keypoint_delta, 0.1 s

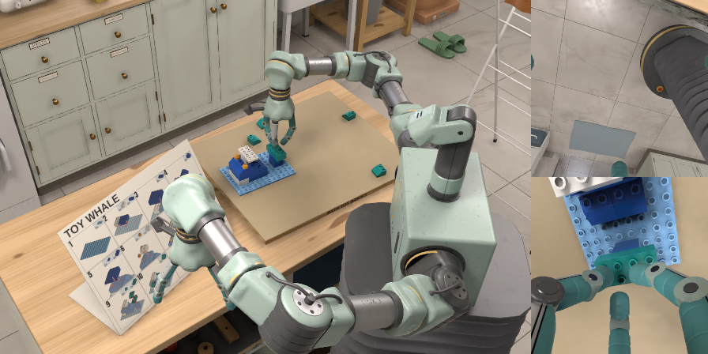R 42 1253 1489, -3 99 -12, 25 12 96, 18, tips 0 -15 147, 16 9 148, -16 9 149. L -126 1054 813, 0 100 0, 10 0 99, 142, tips 0 82 147, 71 -41 147, -71 -41 147. Base. Camera 2253, 1 68 73, 100 -1 0

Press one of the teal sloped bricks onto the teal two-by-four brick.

R500500500501501505498500495t500500500i496498499m503498499 L499500500501501500501501500 B500500500
